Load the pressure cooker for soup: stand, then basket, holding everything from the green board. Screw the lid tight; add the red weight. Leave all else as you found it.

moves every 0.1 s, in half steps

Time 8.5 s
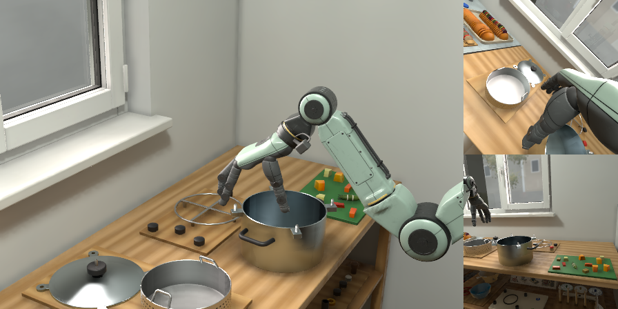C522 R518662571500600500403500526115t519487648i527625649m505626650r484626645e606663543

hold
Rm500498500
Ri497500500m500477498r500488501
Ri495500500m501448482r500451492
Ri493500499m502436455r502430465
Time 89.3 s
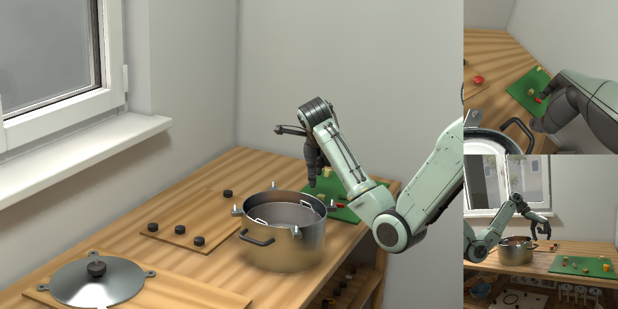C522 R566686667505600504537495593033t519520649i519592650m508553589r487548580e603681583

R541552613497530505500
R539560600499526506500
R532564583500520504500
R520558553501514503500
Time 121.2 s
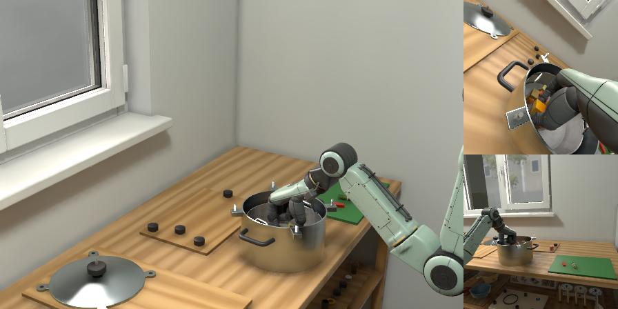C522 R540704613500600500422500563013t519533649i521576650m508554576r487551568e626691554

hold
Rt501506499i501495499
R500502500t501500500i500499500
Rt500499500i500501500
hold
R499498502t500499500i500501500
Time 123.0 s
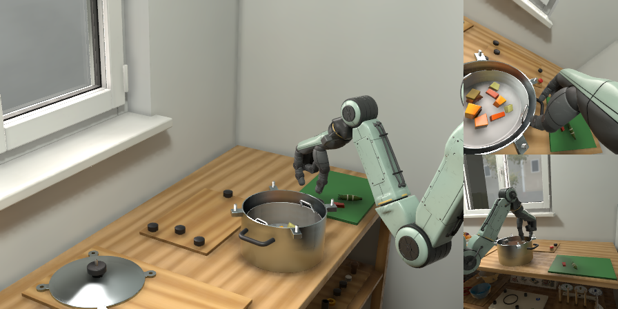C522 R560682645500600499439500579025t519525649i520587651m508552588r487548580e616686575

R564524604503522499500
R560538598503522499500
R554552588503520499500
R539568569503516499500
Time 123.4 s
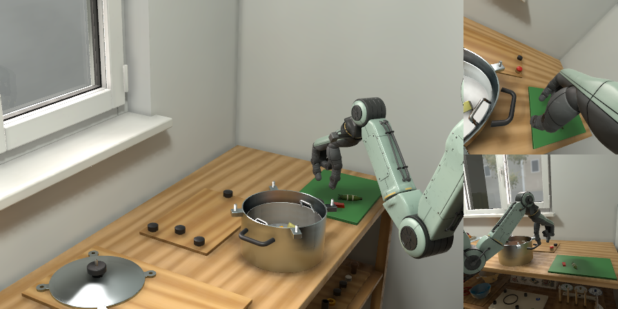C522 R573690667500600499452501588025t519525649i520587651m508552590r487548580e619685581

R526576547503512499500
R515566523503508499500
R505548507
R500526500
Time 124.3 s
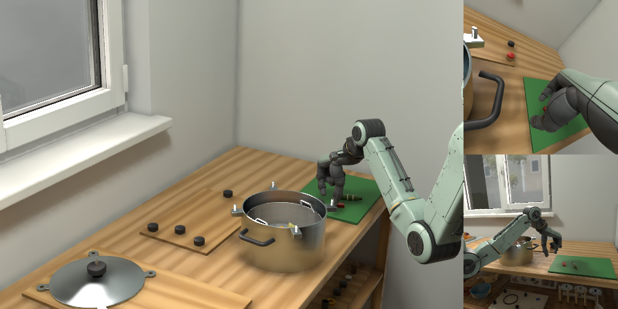C522 R577704673500600500457500590026t519525649i520587651m508552590r487548580e622687577

Rt500477502i499524501
Rt500469500i500528499
Rt500471497i501526497
hold
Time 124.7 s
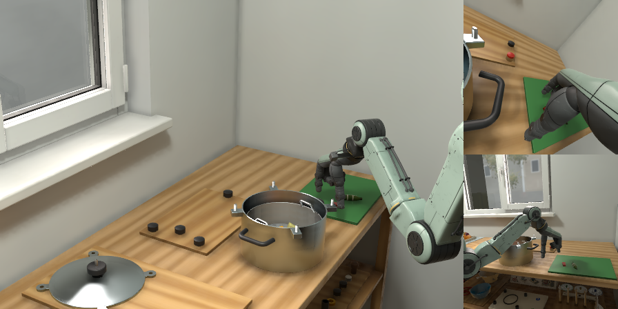C522 R577704673500600500457500590072t519494650i519618650m508552590r487548580e622687577

hold
hold
hold
hold
hold
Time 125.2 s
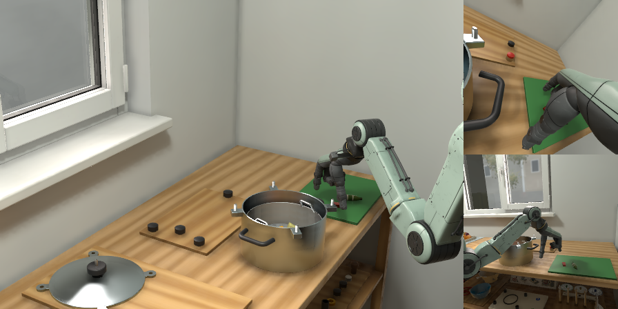C522 R577704673500600500457500590083t519487647i520625648m508552590r487548580e622687577

R516506517500508500500t501503501i500491502
R532512534500516500500t501507502i500487502
R545518548500526500500t500510501i500486501
R552520553500532500500t500511500i500488500
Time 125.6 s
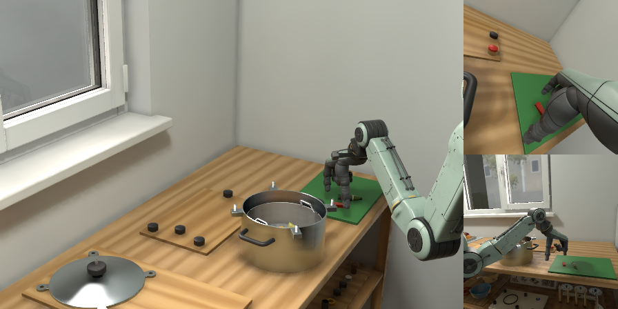C522 R585708681500600500471500596067t520496649i520610650m508552590r487548580e623686579

R544516547500526500500t500510500i500490500
R530512533500516500500t500509500i500490494
R516506517t499510500i500489488
R506502505503502499500t500510497i502490484
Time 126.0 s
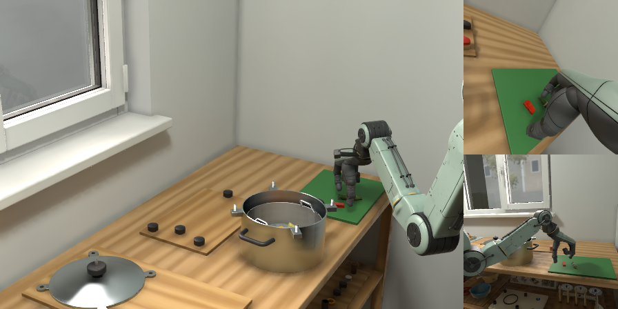C522 R591710688500600499481500598047t519508649i520595641m508552590r487548580e623685583

Rt500510490i502491486
R499500497t501510485i501497492
Rt502509483i501497497
Rt501505490
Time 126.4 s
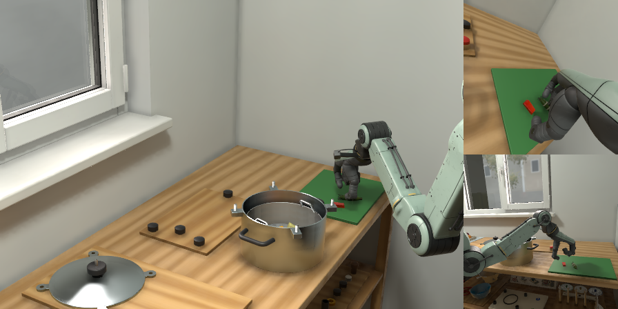C522 R591710688500600500481500598030t521521632i522588630m508552590r487548580e623685582

Rt501504494
Rt500501500
Rt500502501i500498499m500500499r500500499
Rt500500499i499500500m499500500r500500501
Rt500500499i500499500r500500501
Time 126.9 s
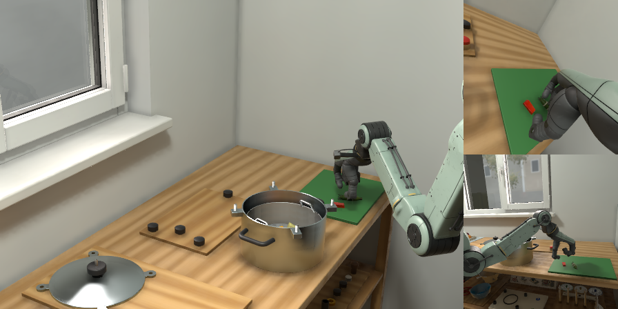C522 R591710688500600500481500598027t522524629i522587630m508552589r487548580e623685582

Rt500502499i500498499m500500498r500500498
Rt501501500i500501500m501500500r500500499
hold
Rt501501500i500500501m500500501r500500501
R490518506t500505500i500496501
R480540512500502500500
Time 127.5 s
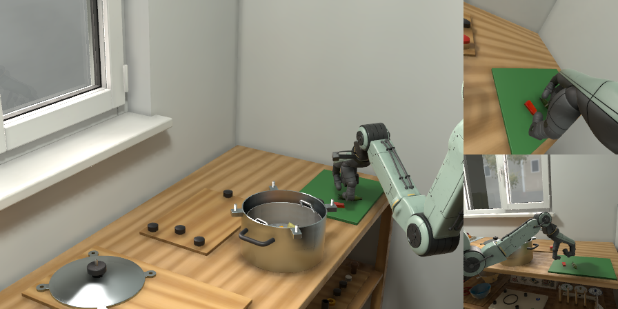C522 R589713688500600500482500598022t522527629i522585631m508552589r487548579e623685582

R482550509t500505500i501495500
R491546504i501494500
R497532501
R500516500t500502500i501495500
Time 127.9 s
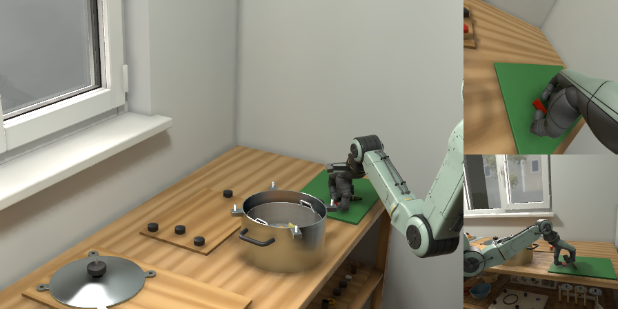C522 R587721689500600500482500598015t522531629i523578631m508552589r487548579e623685581

Rt500502500i501495500
Rt500503500i501495500
Rt500504500i500495500
Rt500504500i500495500
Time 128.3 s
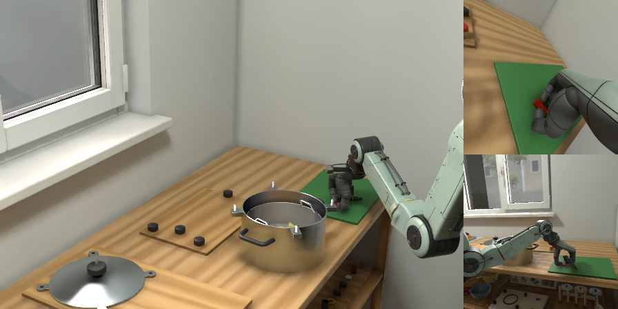C522 R587721689500600500482500598008t523535629i524572631m508552589r487548579e623685581

Rt500504500i500495500
Rt499501500i500497500
Rt500501498i500498498
Rt500503497i501496497m500500497r500500497
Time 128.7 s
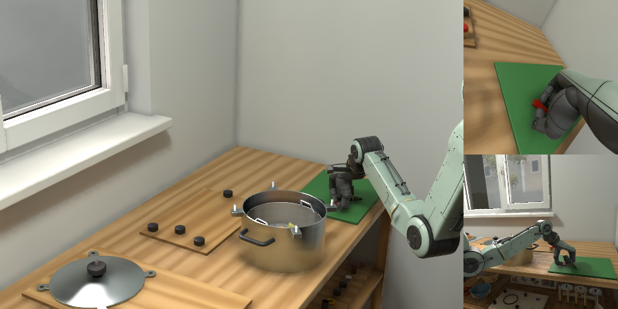C522 R587721689500600500482500598006t522536629i524570631m508552589r487548579e623685581

Rt501505497i501495497m500500496r500500496
hold
Rt501505498i501495498m500500496r500500497
Rt501505499i501494498m500500496r500500497
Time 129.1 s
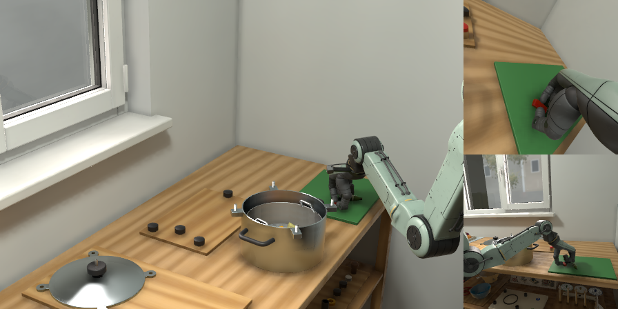C522 R587721689500600500482500598004t522538628i525569630m508552584r487548575e623685581

R500498500m500500496r500500497
R498480499t501506499m500500496r500501497
R497454496t501506498m500500496r500501497
R488426487500498500500
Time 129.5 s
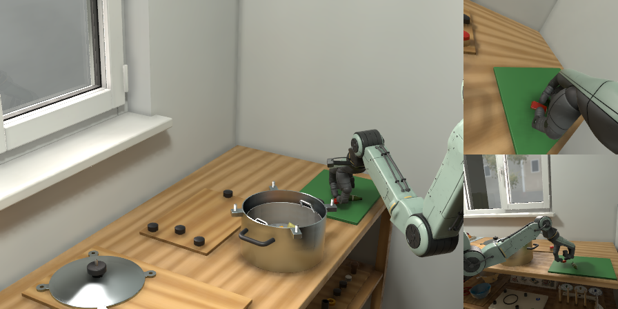C522 R587714689500600500482499598003t523538629i525568630m508553579r487549571e622685582

R475406474498496499500t501507497i501494497m500501497r500501497
R460406455498494499500
R446416439498494499500
R432432425498494499500m500501499r500502499
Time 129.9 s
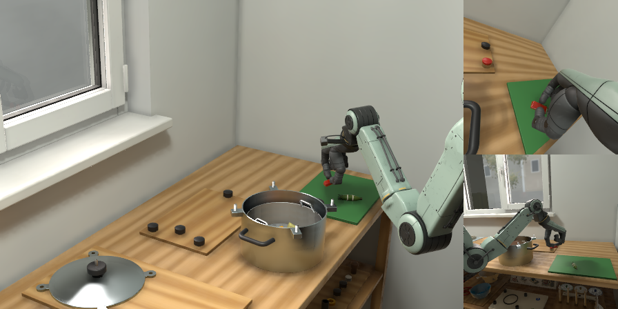C522 R577695678500600501478499598004t523538629i525568630m508554577r487550568e618684583

R424446416498492499500
R418462409497490501500
R416472406497492501500
R415482403497492501500
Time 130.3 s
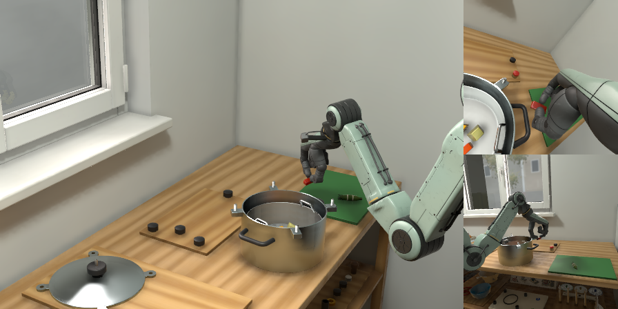C522 R559687658500600501472499596004t523538629i525568630m508554576r487552568e612685578

R412488404497492501500
R414498405498492499500
R416508406498492499500
R424526415497492501500
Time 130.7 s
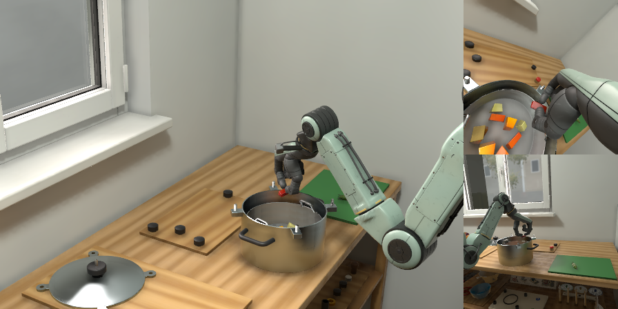C522 R540687637500600501467500594004t523538629i525568630m508554576r487552568e607685571

R436544427499494502500
R456560451499496502500
R474574471
R490566488
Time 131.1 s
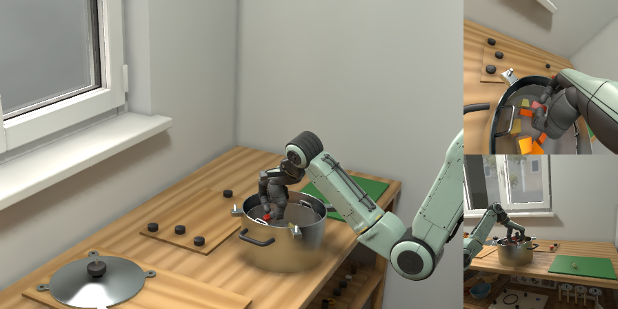C522 R532701628501600500465500594004t523538629i525568630m508554576r487552568e609687563

R497548496499498502500
R500524500
hold
R500500500
hold
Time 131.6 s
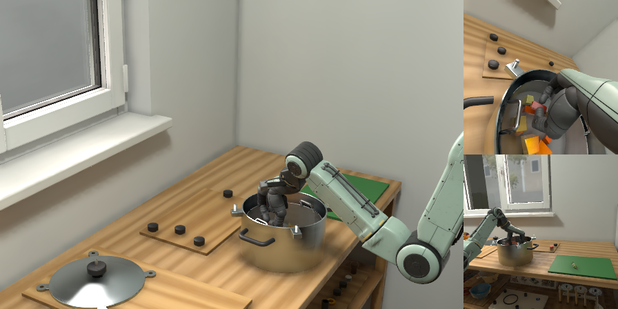C522 R532706628500600500464500593004t523538629i525568630m508554576r487552568e612688561

Rt501506497i501495498
R500502500t500503499i500498499
Rt500499500i500501500
hold
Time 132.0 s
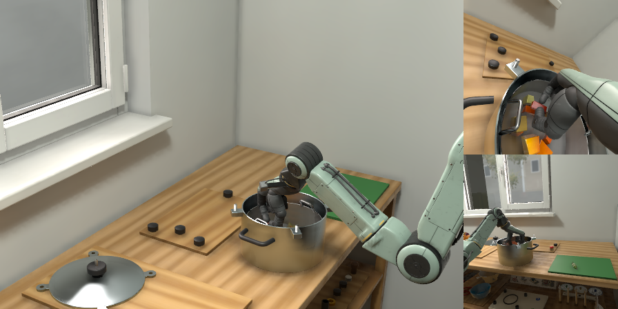C522 R532706628500600500464500593004t523538629i524568631m508554576r487552568e612688561

Rt500498500i500501500
Rt500497500i499505500m500499503r500499503
R500496500t500495500i499508500m500499507r500498506
R500478500t500493501i499510500m500500507r500499506
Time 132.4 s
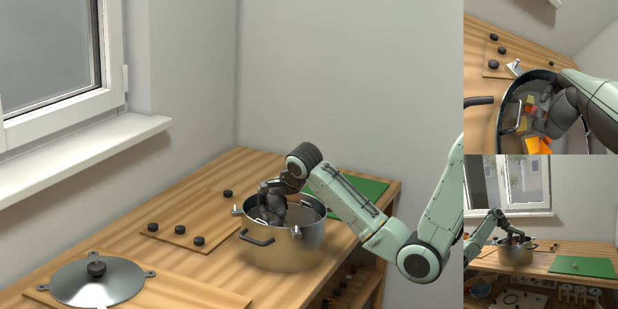C522 R532706628500600500464500593009t523535629i524573630m508553579r487551571e612688561

R502452501t500496500m500500507r500499506
R504434504t500499500m500499506r500499506
R510424512500502500500t500502499m500499505r500498505
R524428528m500499503
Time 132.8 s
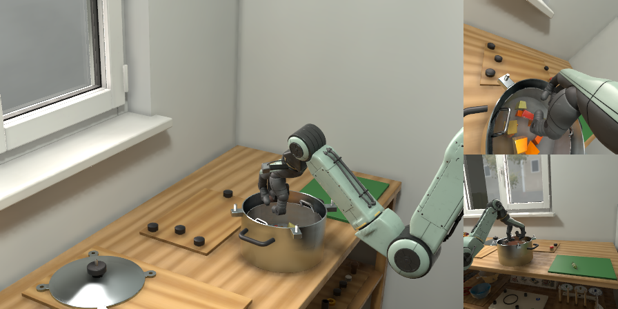C522 R533692629499600500464500593015t523532629i523580631m508552588r487549578e607686565

R540442545499502497500m500500502
R559466566499504497500
R573490582500506500500
R581510588500506500500
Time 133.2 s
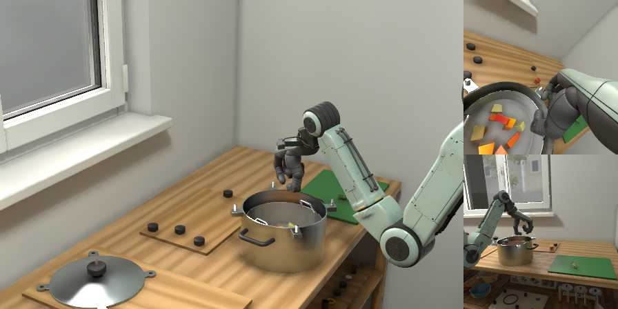C522 R545684642500600500467500594014t523533628i523580631m508552589r487548579e607685573

R583524589
R581534588501504498500
R579542587503506499500
R580548585502506501500
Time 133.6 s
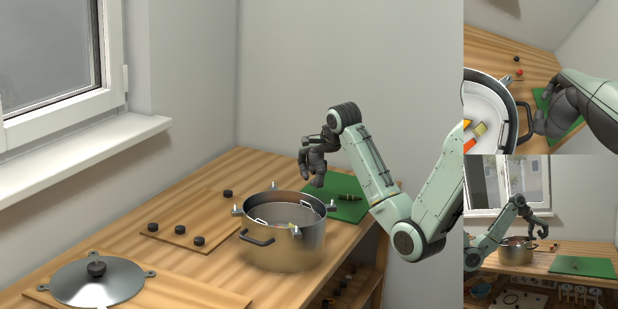C522 R563691662500600499470501595014t523533628i523580631m508552590r487548579e614685578

R580550585502506501500
R576546581503506499500
R568544575
R550534557503502499500
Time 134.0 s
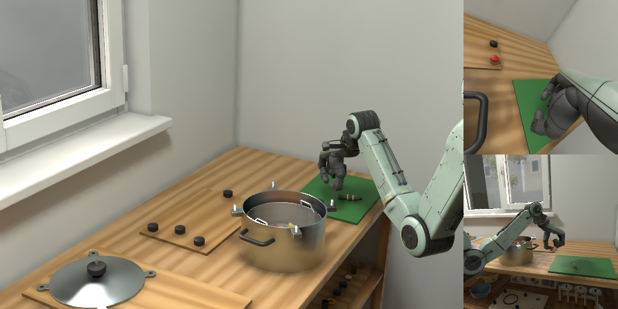C522 R580701680500600499473501596014t523533628i523580631m508552590r487548579e620685582

R533522537
R515510519503502499500
hold
hold
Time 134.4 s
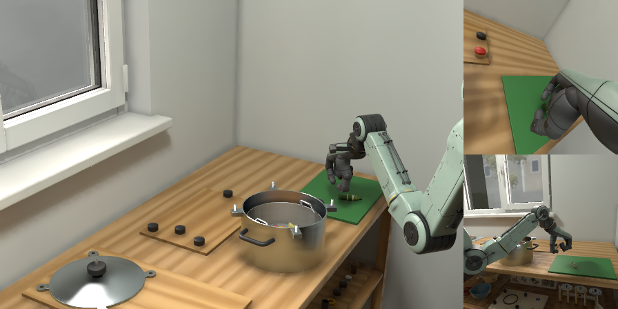C522 R584704685500600500474500597014t523533628i523580631m508552590r487548579e621684584

R501502498500500500500
hold
R500500500
Rt500498504i499504505m500500503
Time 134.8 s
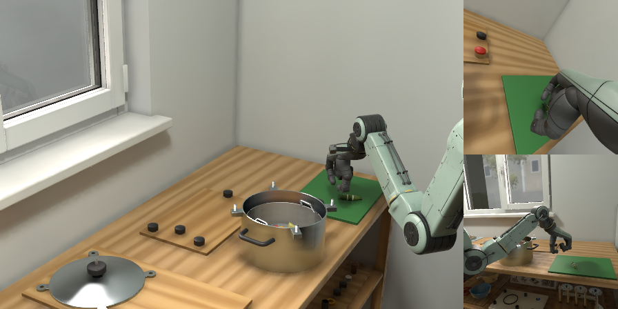C522 R584705685500600500474500597015t523533628i523580631m508552590r487548579e621684584

Rt500488514i500516515m499503521
Rt501472520i501532519m498522545
Rt501463515i504534513m499560554
Rt498468505i506523504m501562538
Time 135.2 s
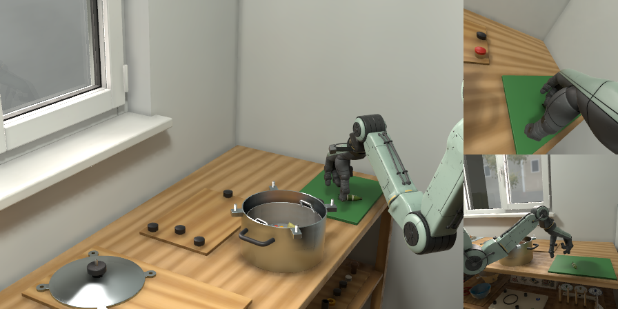C522 R584705685500600500474500597085t523499649i525617651m506590646r487548579e621684584

Rt496482499i507510499m502543513
Rt497492498i505506498m502523500
hold
hold
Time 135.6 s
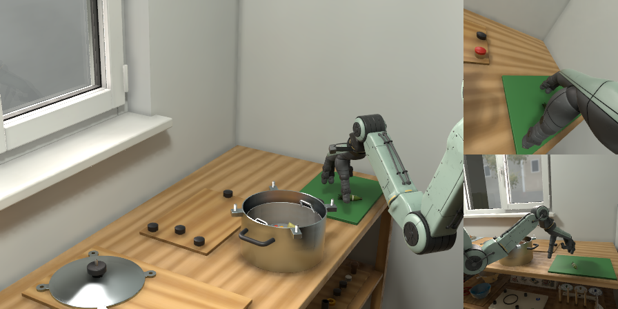C522 R584704685500600500474500597115t520487647i531625649m508625650r487548579e621684584

Ri500501500
R502500501t500506501i500496501m500499500
R514500512500508496500t500510501i500492501m500495500
R532500525503518490500t500512501i500489501m500491500
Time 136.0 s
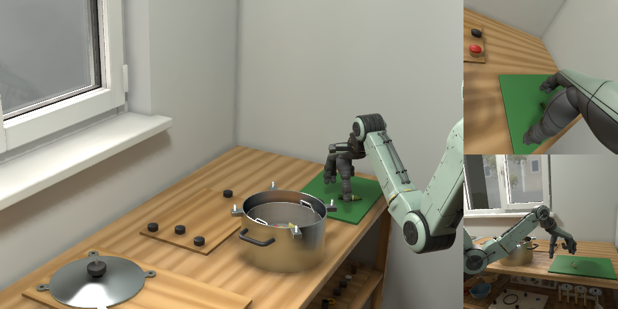C522 R587704687502600500479500598107t520495648i531619650m508622650r487548579e621684584

R546500537504530484500t499511500i500490500m500490500
R554502543502538479500t499510500i500490500m500489500
R549500541501532480500t500511500i500490500m500489500
R537500532500522487500t500511500i500489500m500489500
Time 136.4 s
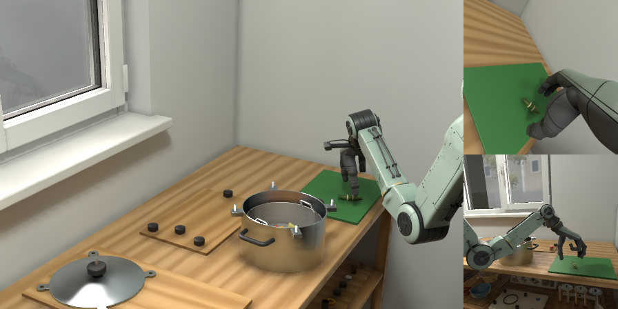C522 R598705695515599499502501600080t519508649i531606650m508608650r487548579e619681590

R522500518502512492500t500511500i500489500m500489500
R508500506t500511500i500489500m500489500
R500500500t500510500i500489500m500489500
R500500500500500500500t500509500i500494500m500489500
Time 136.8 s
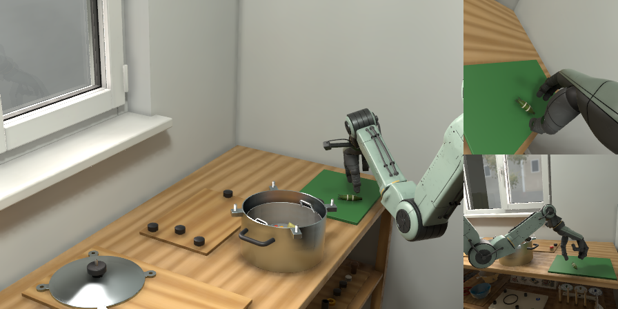C522 R600705697517598499506500600053t519521649i531591650m508594650r487548579e618681592

R500500500t500501500i500495500m500495500
Rt500502500i500496500m500495500
Rt500498500i500498500m500499500
Rt500504500i500498500m500497500r500500499
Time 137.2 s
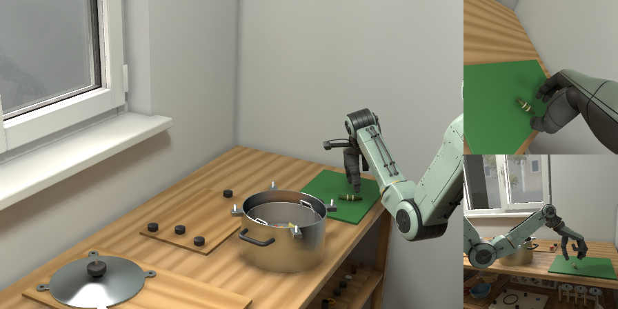C522 R600705697517598499506500600046t519523649i531588650m508589650r487548579e618681592

R495514506500502500500t500502500i500496500m500498500r500500501
R486536515t500504500i500494500m500495500
R486548515500502500500t500504500i500494500m500495500r500500501
R491548509t500504500i500494500m500495500
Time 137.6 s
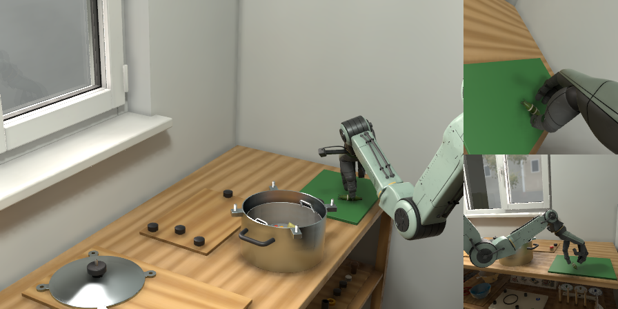C522 R598713700517598498507500600036t520527649i531581650m508584650r487548580e618680593

R496536503t500504500i500494500m500495500
R500518500t500504500i500494500m500495500
R501506498t500504500i500494500m500495500
Rt500504500i500494500m500495500
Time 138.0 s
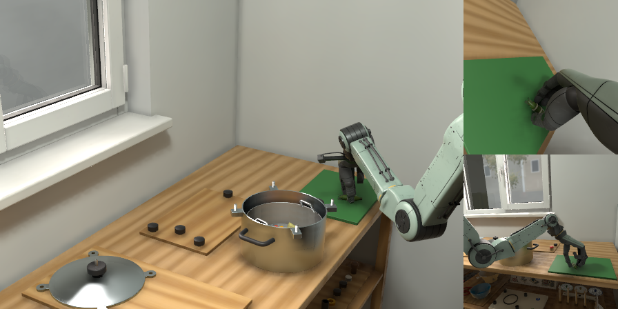C522 R598716700517599499507500600025t520532649i531574650m508578650r487548580e618681592

Rt500505500i500493500m500495500
Rt500505500i500493499m500495500
Rt500505500i500493499m500495500
Rt499500500i500498499m500495500
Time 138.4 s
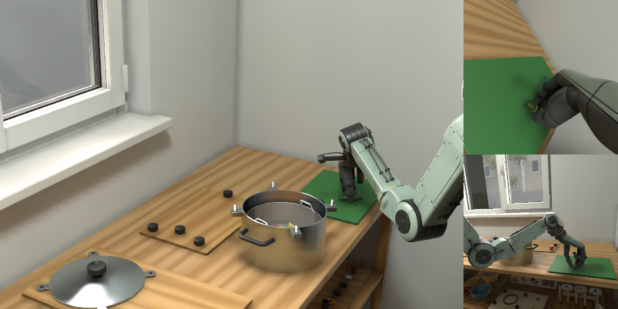C522 R598716700517599499507500600015t519535649i531568650m508571650r487548580e618681592

Rm500495500
Rm500495500
Rt501503500m500499500
Rt501507499i499498500m500499499r500500499
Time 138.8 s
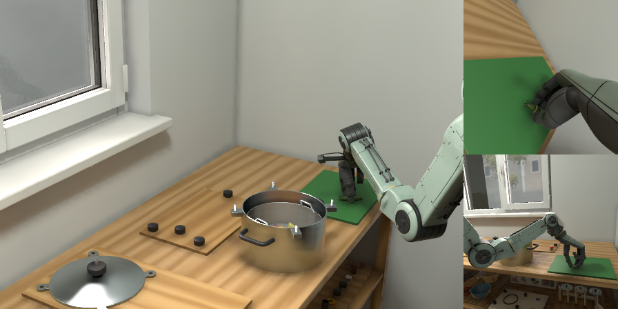C522 R598716700517599499507500600014t519535649i531568650m508568650r487548580e618681592

Rt501510498i499497499m500499498r500500497
Rm500498498r500500496
Ri499495499m500496499
Rr500500496
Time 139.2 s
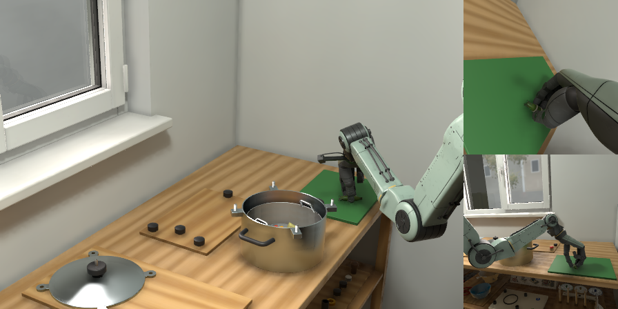C522 R598716700517599499507500600012t519537649i531568650m509568650r487548576e618681592

hold
hold
R498500499r500501498
R496482491
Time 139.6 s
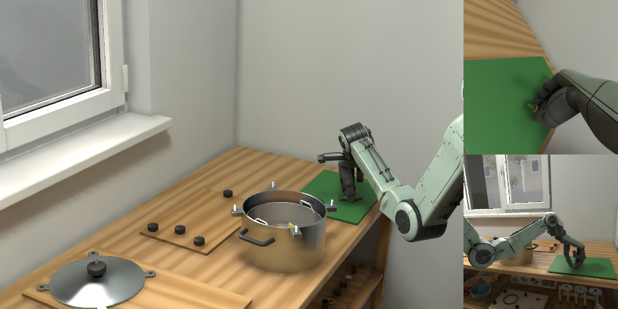C522 R597716699517599499507500600012t519537649i531567650m509568650r487549573e618681592

R488460478500496500500
R473440455503490499500
R458430432503486499500
R450430417502482501500
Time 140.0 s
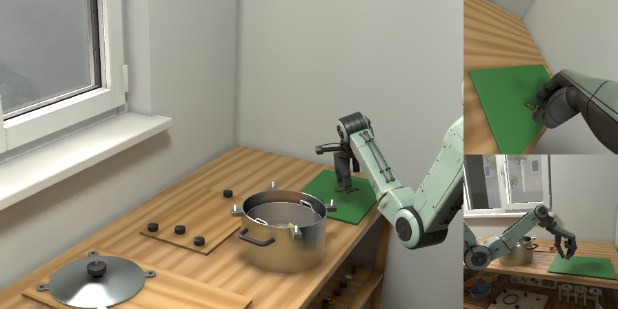C522 R591702688517598503499498600012t519537649i531567650m509568650r487549572e617683587

R447430410502480501500
R446432408503476499500
R446434408502474501500
R447436406502474501500
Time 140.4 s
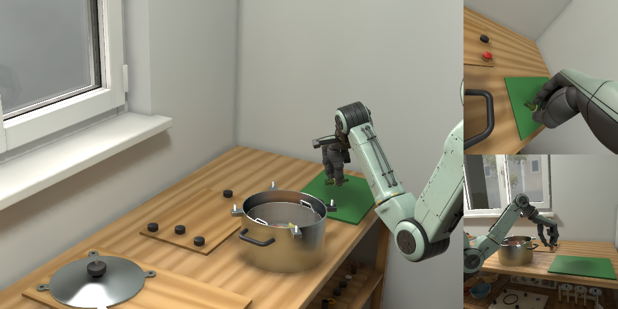C522 R579687668516598509481494598012t519537649i531567650m509568650r487549572e616685578

R445438405502474501500
R443440404502472501500
R444446402501472503500
R443458400501474503500
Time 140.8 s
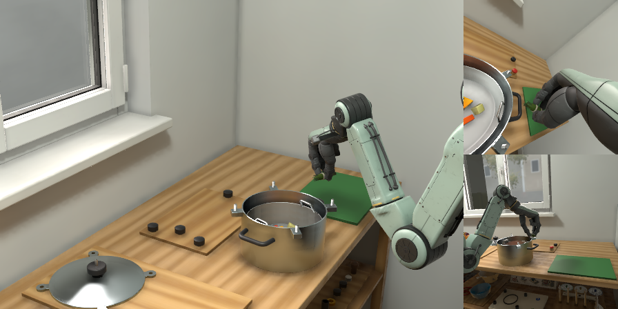C522 R566675647512598515461491592012t519537649i531567650m509568650r487549572e613686572

R443474400501476503500
R447498410501478503500
R454522423501482503500
R465552440501484503500
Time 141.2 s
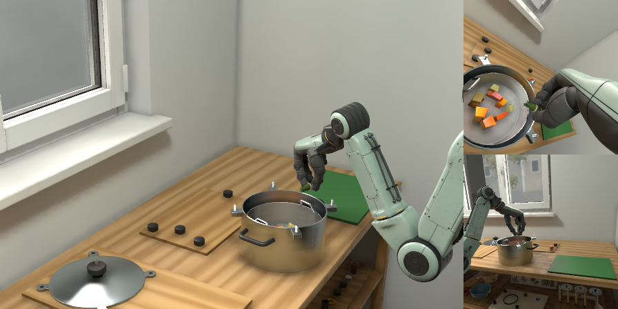C522 R555676628508598519448488585012t519537649i531567650m509568650r487549572e614688563

R475580456499484502500
R485594472499488502500
R493592487501490503500
R497572496
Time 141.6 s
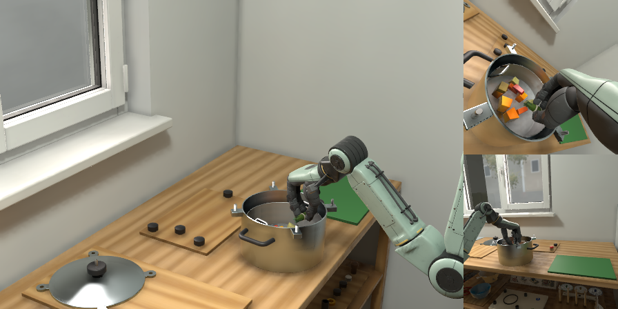C522 R553695623506598520441487580012t519537649i531567650m509568650r487549572e628691552

R500546500
R500522500
hold
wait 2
R500502500t501504499i500498499m500498499
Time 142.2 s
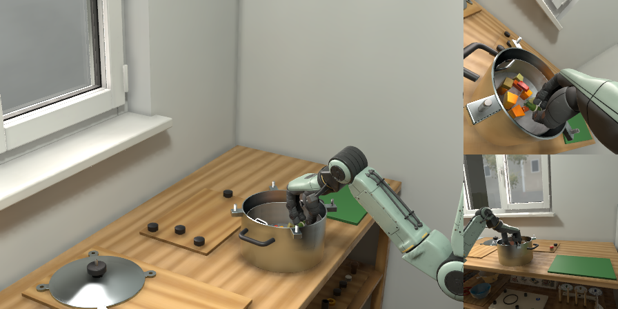C522 R552699623505598520441487580012t519537649i531567650m509568650r487549572e632691550

Rt501500500i500499500m500499500
Rt500499500i500501500m500501500
hold
Rt500499500i500501500m500502500
